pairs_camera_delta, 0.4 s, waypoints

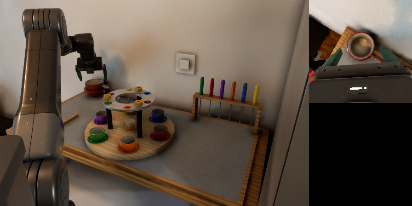R -306 -127 1223, -5 57 82, 99 -7 11, 110. Base. Camera 511, -1 -91 -42

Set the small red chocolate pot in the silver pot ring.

position x=-1 y=+23 z=+34 rotation rx=-0.1 ry=+8.0 rz=+3.8 grip=+1 | base forward=+0 left=+0 turn_left=+0.0
